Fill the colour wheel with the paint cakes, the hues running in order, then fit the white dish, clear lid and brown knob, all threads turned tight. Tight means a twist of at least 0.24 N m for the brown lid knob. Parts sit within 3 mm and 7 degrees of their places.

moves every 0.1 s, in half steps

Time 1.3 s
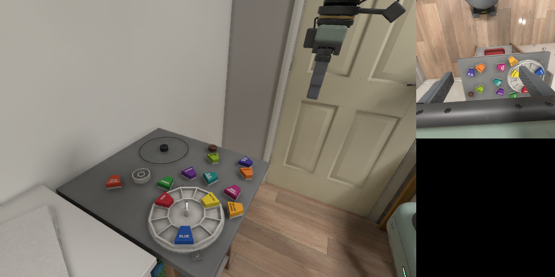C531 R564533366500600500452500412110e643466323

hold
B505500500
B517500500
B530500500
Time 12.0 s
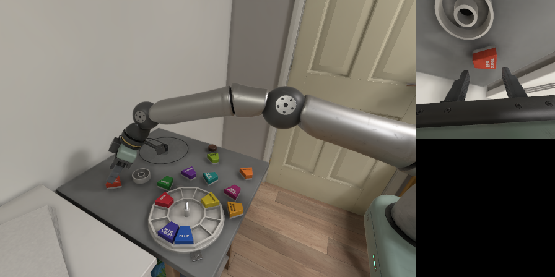C531 R429608376446583487524500403054e548544365

R499530498
R500520500
R501510502
hold
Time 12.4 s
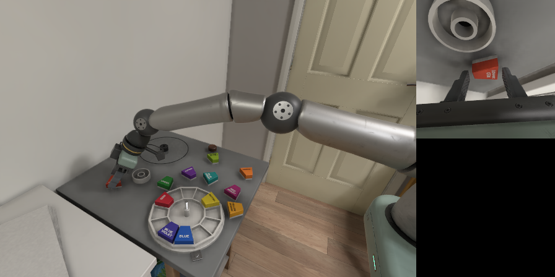C531 R429614376446583487524500403054e548547365

hold
hold
R500500500500500500483
hold
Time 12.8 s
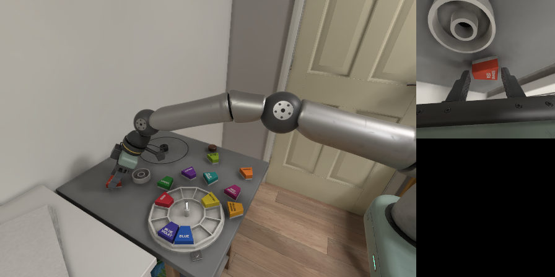C531 R429614376446583487524500403039e548547365

hold
hold
R500496500
R500478500500500500497
R502460499500502500500
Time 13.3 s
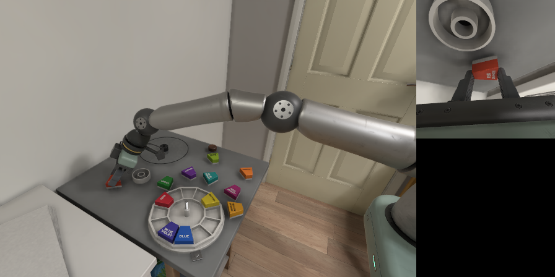C531 R429612376446583487524500403039e548545365

R508462498500514500500
R518476494500530500500
R535482489500556500500
R552484486499578498500
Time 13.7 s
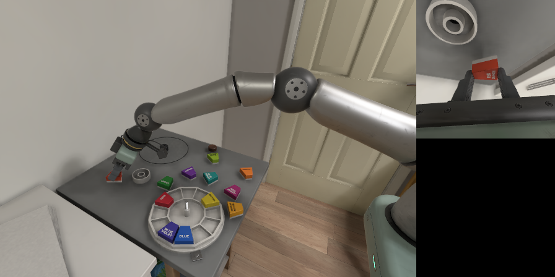C531 R433606374444583500499500400039e551528361

R560484488500586500500
R559484491502590499500
R558484489502590499500e496478363
R556486485500590500500
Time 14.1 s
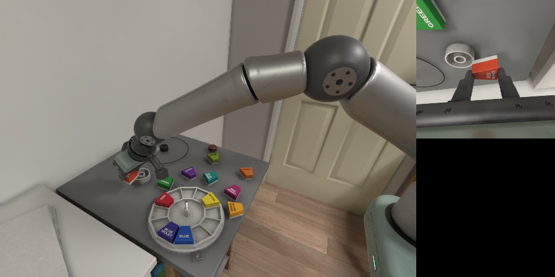C531 R446602372456583534438500422039e551515332

R558492489500590500500
R558494484502590499500
R557498483502590499500
R559502482501590497500
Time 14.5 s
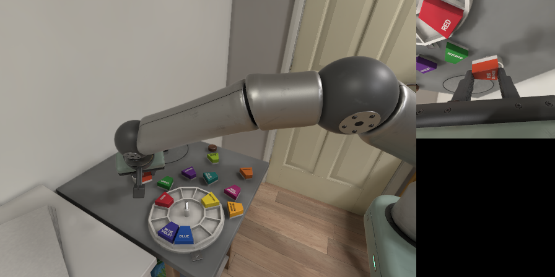C531 R459600369487583554402499479039e549521315

R559504482501590497500
R559506482501590497500
R559510482499588498500
R559512482499586498500
